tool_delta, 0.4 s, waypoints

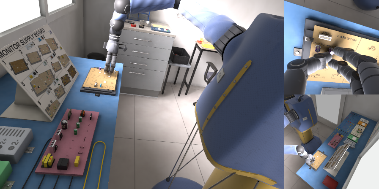R -123 484 979, -9 98 -17, 24 -14 -96, 0, tips 0 -11 177, 15 13 178, -15 2 175. Camera 531, 9 53 84, 99 -17 0

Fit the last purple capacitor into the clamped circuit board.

R491525473499501486511t500489499i500511500m500514501
